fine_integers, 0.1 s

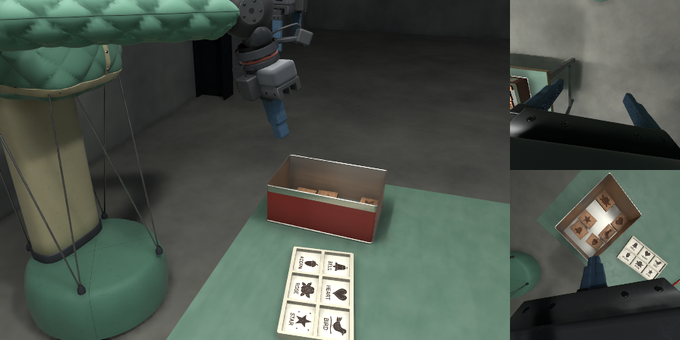R 898 -295 183, 24 17 -96, 88 -44 14, 0. L 738 112 248, 0 0 -100, 0 100 0, 110. Camera 1170 -940 465, -40 80 -46, 90 44 -1
89788,-29510,18341,-26183,-16483,-4557,0,73832,11157,24844,-7,-31395,-40,11000

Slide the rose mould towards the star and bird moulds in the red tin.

91579,-27848,17637,-27427,-14352,-4860,3,73823,11136,24885,-8,-31407,-20,11000
